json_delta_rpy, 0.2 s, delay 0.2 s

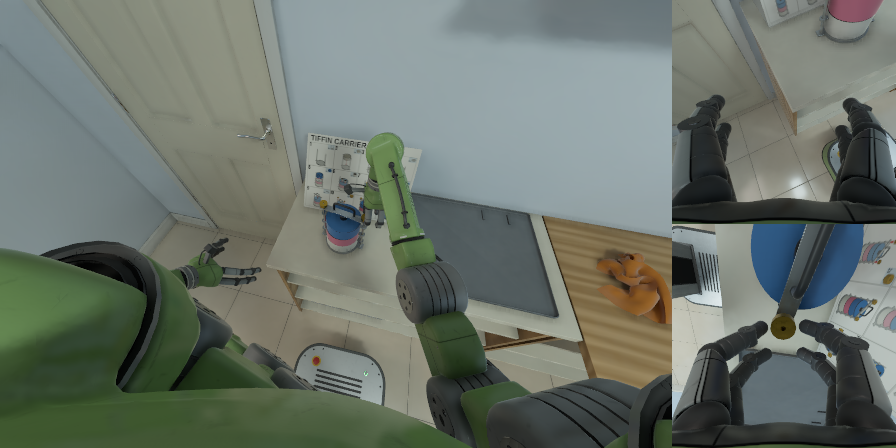R 534 -5 192, 0 -1 -100, 99 17 0, 34, tips 18 -25 147, 18 25 147, -18 23 146, -18 -23 146. L 329 375 133, 69 -24 -68, -44 -89 -13, 126, tips 18 74 147, 18 -74 147, -18 -74 147, -18 74 147. Base. Camera 102 16 769, 55 12 -83, 21 -98 0

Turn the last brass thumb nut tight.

{"right": {"position": {"x": 2.8, "y": 2.9, "z": 0.0}, "rotation": {"roll": -0.1, "pitch": 0.2, "yaw": 12.5}, "grip": 0.18, "index": {"index_x": 0.0, "index_y": -1.1, "index_z": -0.4}}}
